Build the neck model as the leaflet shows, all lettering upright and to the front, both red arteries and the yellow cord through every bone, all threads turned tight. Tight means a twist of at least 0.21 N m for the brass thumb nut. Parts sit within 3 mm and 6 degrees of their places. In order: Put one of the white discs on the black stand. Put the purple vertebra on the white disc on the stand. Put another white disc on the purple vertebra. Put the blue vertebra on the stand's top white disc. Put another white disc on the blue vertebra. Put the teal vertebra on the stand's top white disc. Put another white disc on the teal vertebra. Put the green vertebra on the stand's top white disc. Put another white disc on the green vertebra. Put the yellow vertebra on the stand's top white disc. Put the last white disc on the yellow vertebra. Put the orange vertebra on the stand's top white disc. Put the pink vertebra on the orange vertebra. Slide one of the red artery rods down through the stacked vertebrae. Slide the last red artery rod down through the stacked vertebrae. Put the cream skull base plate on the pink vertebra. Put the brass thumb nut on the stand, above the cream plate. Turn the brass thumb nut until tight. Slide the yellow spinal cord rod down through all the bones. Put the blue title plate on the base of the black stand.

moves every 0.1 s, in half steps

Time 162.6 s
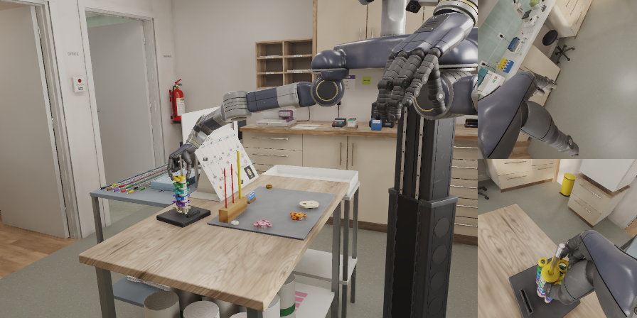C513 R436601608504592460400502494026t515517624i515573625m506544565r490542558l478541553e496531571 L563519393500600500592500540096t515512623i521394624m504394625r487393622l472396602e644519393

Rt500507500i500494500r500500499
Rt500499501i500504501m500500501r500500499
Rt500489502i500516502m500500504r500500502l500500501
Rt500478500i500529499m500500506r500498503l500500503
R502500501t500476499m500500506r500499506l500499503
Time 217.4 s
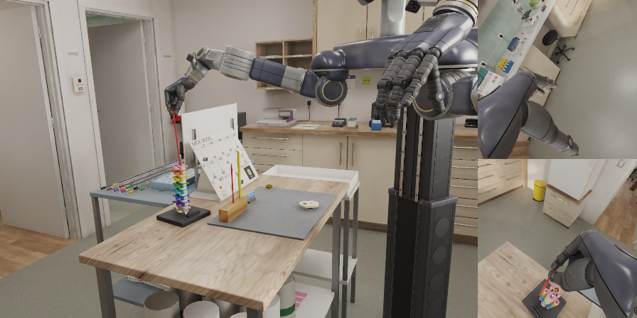C513 R436536599494593463402501520000t515539625i516555626m507544567r490541559l479540554e498496546 L563519393500600500592500540096t515512623i521394624m504394625r487393622l472396602e644519393

R488500531499496502500
R496500515
hold
R501498498
hold
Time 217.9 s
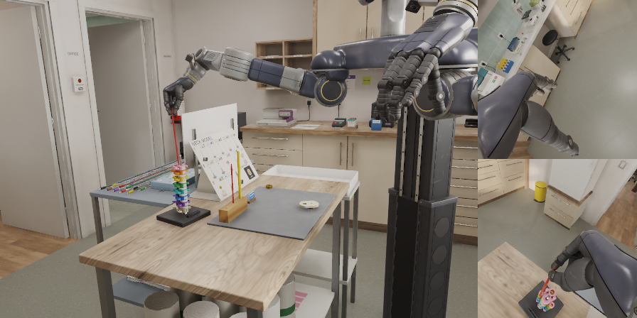C513 R435536602493593463402501519000t515539625i516555626m507544567r490541559l479540554e497497551 L563519393500600500592500540096t515512623i521394624m504394625r487393622l472396602e644519393

hold
hold
R496506505
R489512507
R492514507
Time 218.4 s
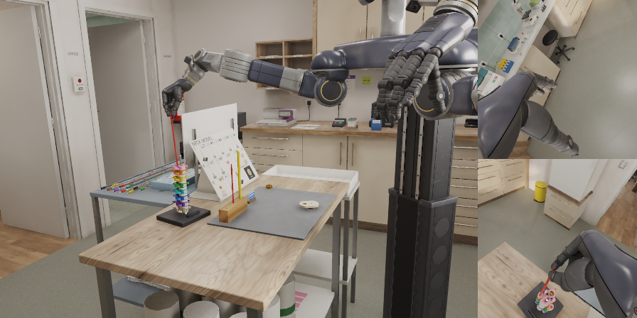C513 R433538603493593463402501519000t515539625i516555626m507544567r490541559l479540554e497498552 L563519393500600500592500540096t515512623i521394624m504394625r487393622l472396602e644519393

R496516505
R500518503
R504518501e500502497
R510522497502500504500
R512526494503498505500
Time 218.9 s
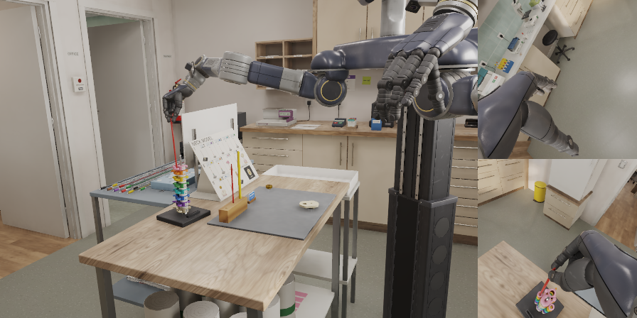C513 R434544603492593464402499519000t515539625i516555626m507544567r490541559l479540554e496500551 L563519393500600500592500540096t515512623i521394624m504394625r487393622l472396602e644519393

R511526496503500505500
R510522497502500504500t502506498r499501499
R508512499
hold
hold
hold
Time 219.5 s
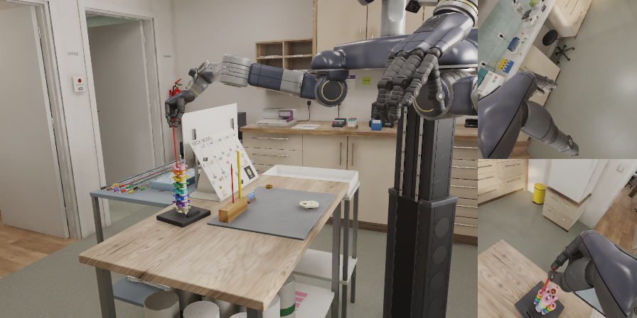C513 R435548602490593465402496519000t516538625i516555626m507544567r490541559l478540554e496502549 L563519393500600500592500540096t515512623i521394624m504394625r487393622l472396602e644519393

hold
hold
R501496498
hold
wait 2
R503522502
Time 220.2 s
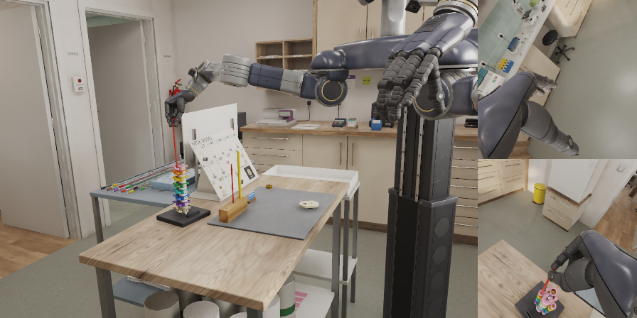C513 R435547602490593465402496519000t516538625i516555626m507544567r490541559l478540554e496502548 L563519393500600500592500540096t515512623i521394624m504394625r487393622l472396602e644519393

R503544502
R503560502e494526501
R502564501e496526499
R502566501e495530503
R503566502e495536503
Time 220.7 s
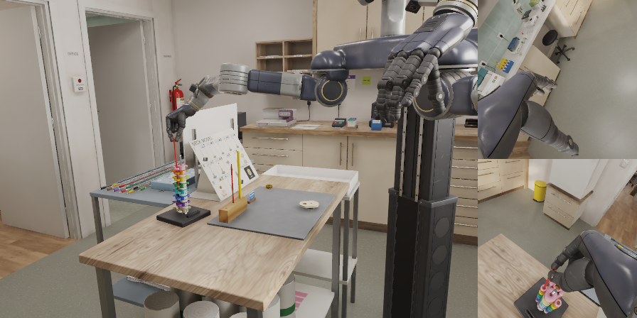C513 R435561602490593464402496518000t516538625i516555626m507544567r490541559l478540554e495509549 L563519393500600500592500540096t515512623i521394624m504394625r487393622l472396602e644519393

R503564502e495534506
R504564501e496534505
R503560502e499530502
R502556501
R502544501
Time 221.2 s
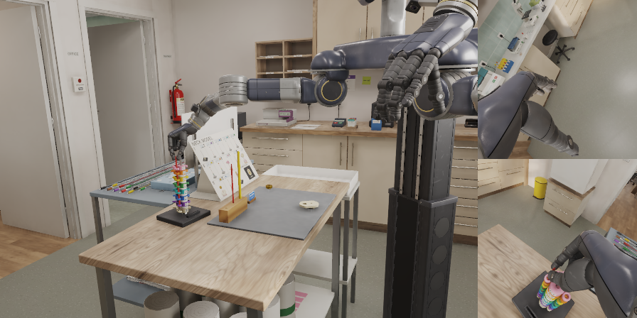C513 R435581602490593464402497518000t516538625i516555626m507544567r490541559l478540554e494518550 L563519393500600500592500540096t515512623i521394624m504394625r487393622l472396602e644519393

R503528500
R504514501
R503504500
hold
Rt500506498i501493497
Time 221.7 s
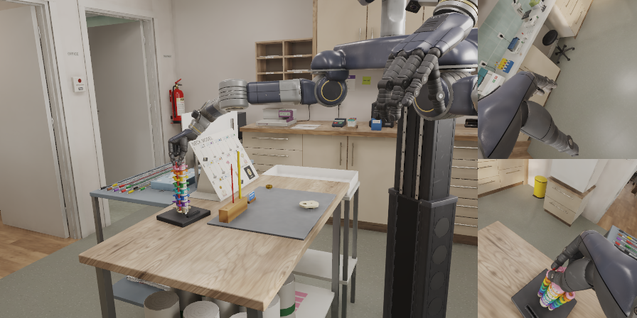C513 R435585602490593465402496519000t516538625i516555626m507544566r490541559l478540554e494520550 L563519393500600500592500540096t515512623i521394624m504394625r487393622l472396602e644519393

Rt500504499i501494498
Rt500502500i500498500
Rt501500500i500501500
Rt501498500i500502500
Rt501497500i500504500
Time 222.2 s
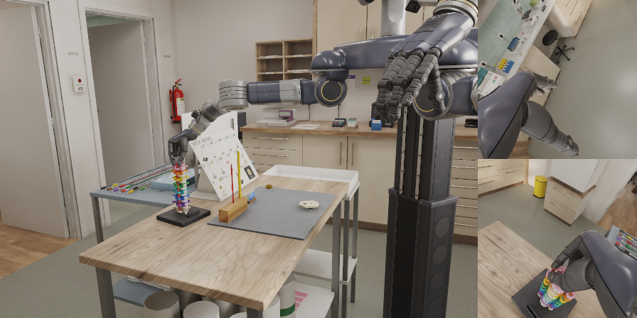C513 R435585602490593465402497518000t516536625i516556626m507544566r490541559l478540554e494520550 L563519393500600500592500540096t515512623i521394624m504394625r487393622l472396602e644519393

Rt500496500i499505500
Ri499505500m500500503r500499503l500500502
Ri499503499m500501505r501498503l500500503
Ri500501500m499501506r501498504l500500503
R502500501m499500505r500499503
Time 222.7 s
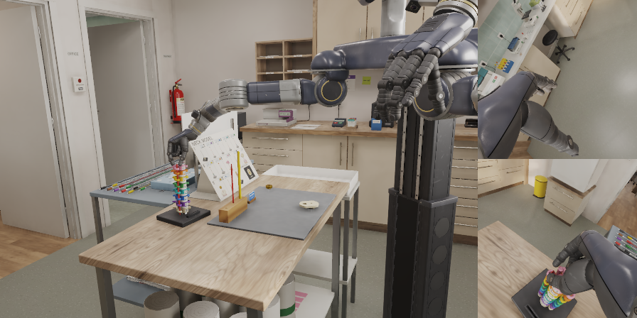C513 R435585602490593465402497518005t516533625i515561625m507545570r490540562l478540556e494520550 L563519393500600500592500540096t515512623i521394624m504394625r487393622l472396602e644519393

Rm499500505l500500502
Rm500499503r500500502
hold
hold
R504476501t500499499i500501499r500501501l501499502
R512456497m500500499
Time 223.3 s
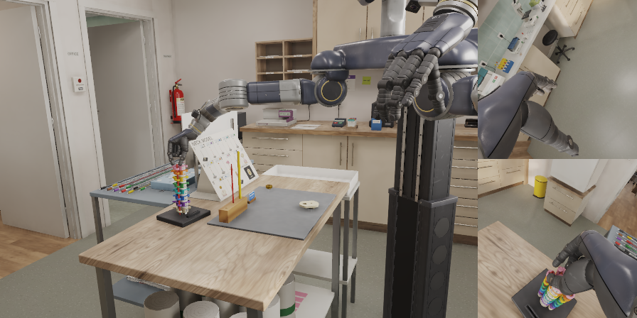C513 R435583602490593464402497519005t516533625i516561626m506544575r490539565l478540559e494520550 L563519393500600500592500540096t515512623i521394624m504394625r487393622l472396602e644519393

R550462486i500501500e503472474
R590482477498500499500t499499500e506474457
R613496482e506482467
R622504494e503496487
R623508513498500496500e498504509
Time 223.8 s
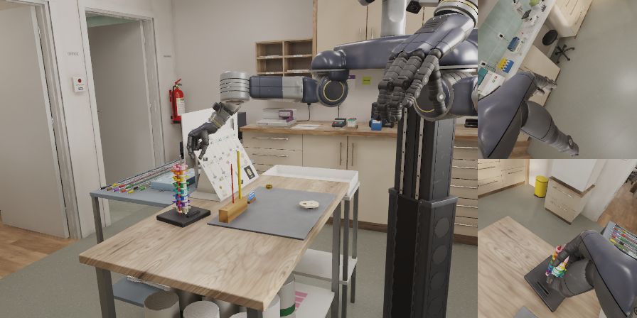C513 R458579598490593464402496519006t515532624i516562626m506544574r490540566l479539560e495514542 L563519393500600500592500540096t515512623i521394624m504394625r487393622l472396602e644519393

R620508531e494508536
R611508547e491514559
R598506554497498498500e495518575
R574506548e496516566
R548504536e500510548
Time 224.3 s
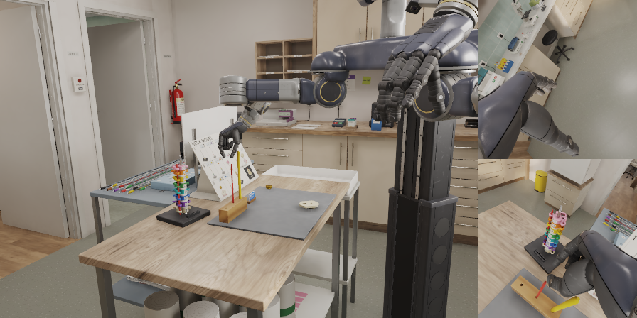C513 R486580609492593463402499519006t515531624i516562626m506544574r490540566l479539560e494518557 L563519393500600500592500540096t515512623i521394624m504394625r487393622l472396602e644520392

R524500519e500502523
hold
hold
hold
R497516485498500499500
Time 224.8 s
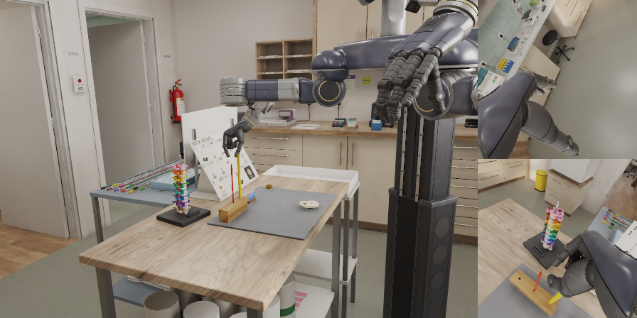C513 R488581611492593463402499519006t515531624i516562626m506544574r490540566l479539560e494518561 L563519393500600500592500540096t515512623i521394624m504394625r487393622l472396602e644519392

R495534471
R498542473501500498500
R498540486
R501526496
hold
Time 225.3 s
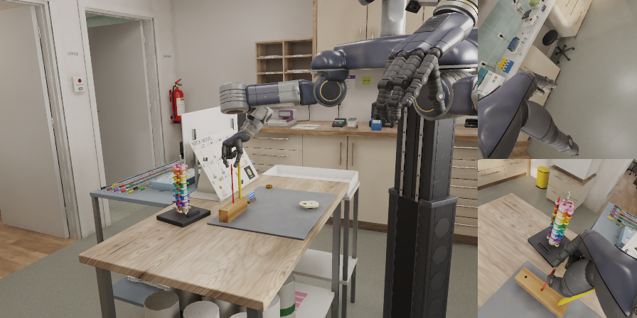C513 R487590606493593463402500519006t515531624i516562626m506544574r490540566l479539560e494524556 L563519393500600500592500540096t515512623i521394624m504394625r487393622l472396602e644519392

hold
R502498501
hold
Rt500504500i500495500
Rt500505500
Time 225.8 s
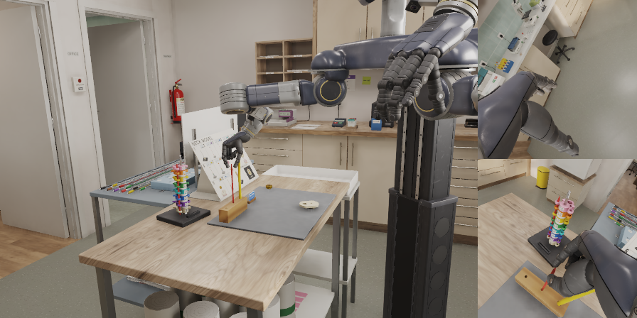C513 R487590606493593463402500519004t515533624i516560626m506544574r490540566l479539560e494524556 L563519393500600500592500540096t515512623i521394624m504394625r487393622l472396602e644519392

R502500504i500494500
Rt500504500i501494500
Rt500504500i501494500
Rt500504500i501495499
Rt501503499i501495498l500500499
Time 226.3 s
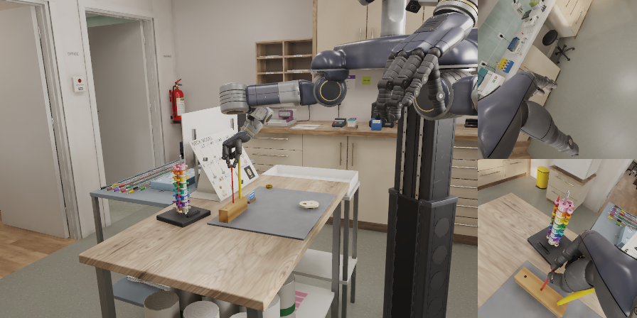C513 R487590606493593463402500519000t515537625i516554626m506544574r490540566l479539560e494524556 L563519393500600500592500540096t515512623i521394624m504394625r487393622l472396602e644519392

Rt501506497i501493497m500500497r500500497l500500497
Ri501494498
Rt501508498i501493498m500500497r500500497
Rm500500497r500500497l500500498
hold
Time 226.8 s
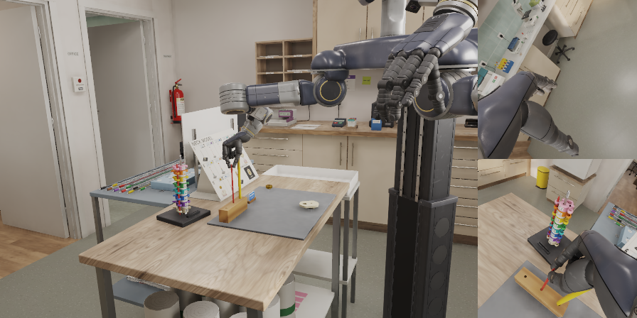C513 R487590606493593463402500519000t515537624i517554626m506544570r490540562l479539556e494524556 L563519393500600500592500540096t515512623i521394624m504394625r487393622l472396602e644519392

Rt501506498m500500497r500501498l501501498
hold
R502498501i501492498m500500498r499501499l500501498
R502490501e500488503
R502474501
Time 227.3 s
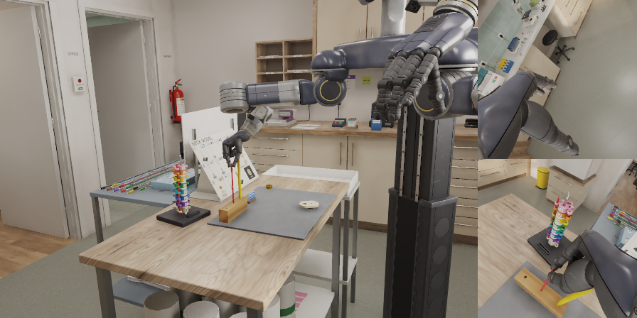C513 R487589606493593463402500519000t515537624i517553626m506544567r490541560l478541554e494523556 L563518393500600500592500540096t515512623i521394624m504394625r487393622l472396602e644519392

R503456500
R503436500
R496422502e502456491
R488416503e505432491
R471418505e509424489
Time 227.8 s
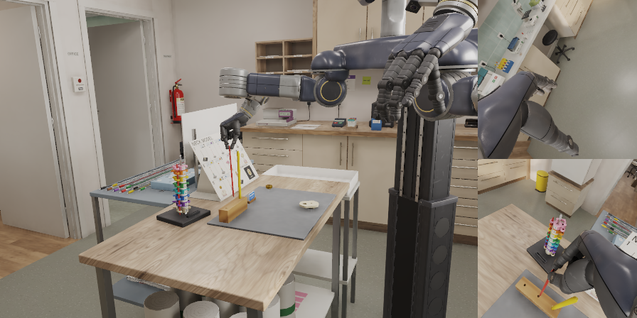C513 R485569606493593463402500519000t515536624i517553626m506544567r490541560l478541554e494511554 L563518393500600500592500540096t515512623i521394624m504394625r487393622l472396602e644519392

R450424509e510440487
R436430510e508462486
R430432511e507470491
R429432510e508470496
R429434510
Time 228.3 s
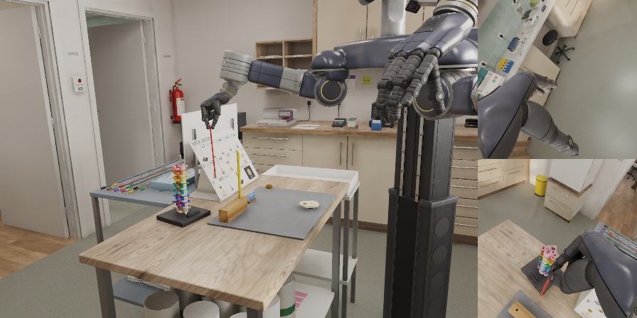C513 R466550609494593463402501519000t515536624i517553626m506544567r490541560l478541554e496499551 L563519393500600500592500540096t515512623i521394624m504394625r487393622l472396602e644519392

R429436510e502490507
R427438511e500496513
R427448511e501494518
R431462510e501494521
R444476509
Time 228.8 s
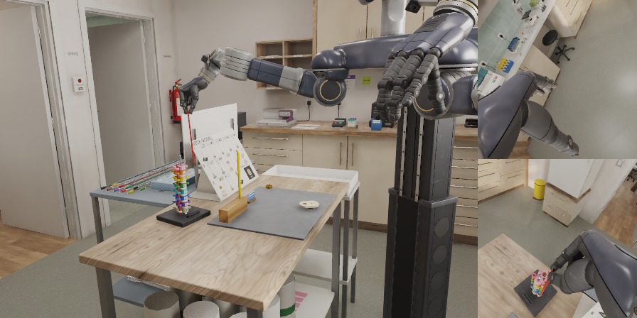C513 R446536611494593463402501519000t515536624i517553626m506544567r490541560l478541554e497497556 L563519393500600500592500540096t515512623i521394624m504394625r487393622l472396602e644519393

R459490506
R476500504
hold
hold
Rt502508498i501495498r500501499
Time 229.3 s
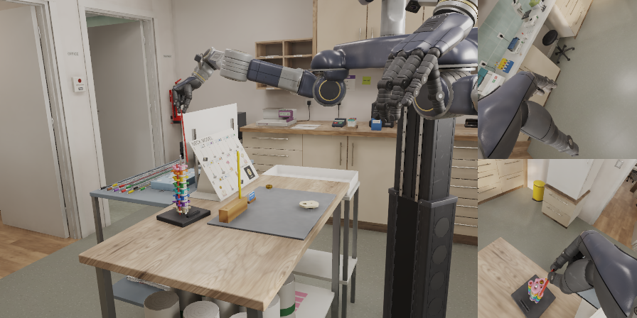C513 R441536612493593463402500519000t515536624i517553626m506544567r490541560l478541554e497498558 L563519393500600500592500540096t515512623i521394624m504394625r487393622l472396602e644519393

R503498500
R499502502
R489510504
R488518506
R495522503
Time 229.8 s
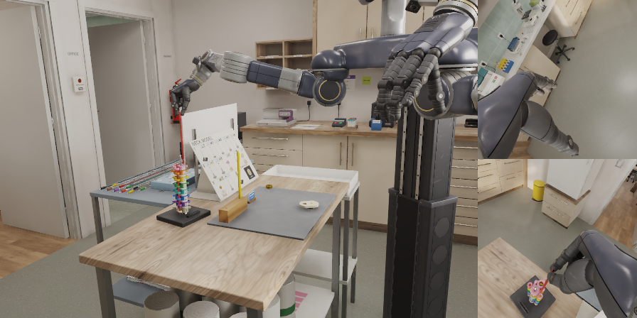C513 R439539613493593463402500519000t515535625i517551625m506544567r490542559l478541553e496499559 L563519393500600500592500540096t515512623i521394624m504394625r487393622l472396602e644519393

R502522501
R508528499500500503500
R510534497502500504500
R510534497502500504500e498508486
R507526498502500504500
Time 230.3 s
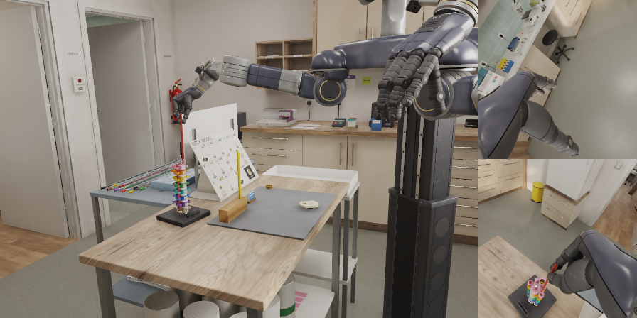C513 R440546612491593464402497519000t516535625i517551625m506544567r490542559l478541553e496502557 L563519393500600500592500540096t515512623i521394624m504394625r487393622l472396602e644519393

hold
hold
hold
R504490501
R503478502
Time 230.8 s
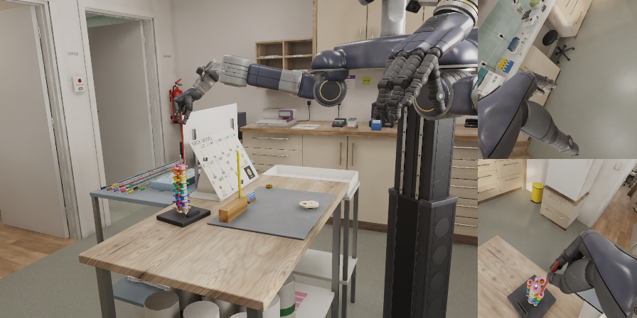C513 R441546612490593465402497519000t516535625i517551625m506544567r490542559l478541553e496502556 L563519393500600500592500540096t515512623i521394624m504394625r487393622l472396602e644519393

R502470501
R502468501
R503468500
R504470501
R503472502
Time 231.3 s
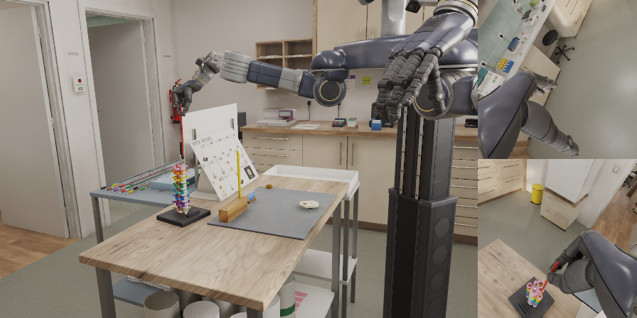C513 R441538612490593465402497519000t516535625i517551625m506544567r490542559l478541553e496499557 L563519393500600500592500540096t515512623i521394624m504394625r487393622l472396602e644519393

R502476501
R502486501
hold
hold
R503498500
R503500500
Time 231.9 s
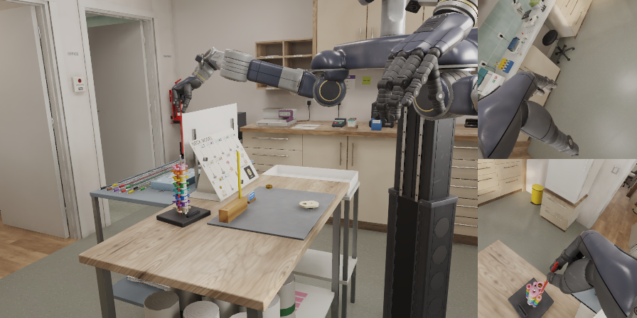C513 R441535612490593465402497519000t516535625i517551625m506544567r490542559l478541553e497498557 L563519393500600500592500540096t515512623i521394624m504394625r487393622l472396602e644519393

R504512501
R507524501e498506496
R507530501e499504494
R507530501e497512495
R508530499e495516496
